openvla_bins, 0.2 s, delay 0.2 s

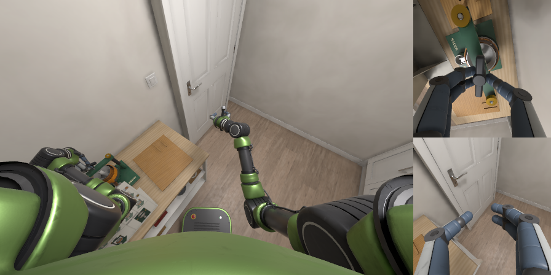R 79 -139 829, -1 -48 88, 100 -2 0, 33, tips 0 -26 145, 12 24 147, -12 25 146. L -670 157 775, 2 54 84, -50 -72 47, 15, tips 0 14 145, 12 -18 146, -12 -18 146. Base. Head 2 58. Camera 1009, 0 -53 -85

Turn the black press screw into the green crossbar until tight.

128 128 128 128 128 128 67 128 128 128 128 128 128 128 128 128 128 128 128 128 128 128 45 128 131 128 128 125 128 128 125 128 128 128 128 128 128
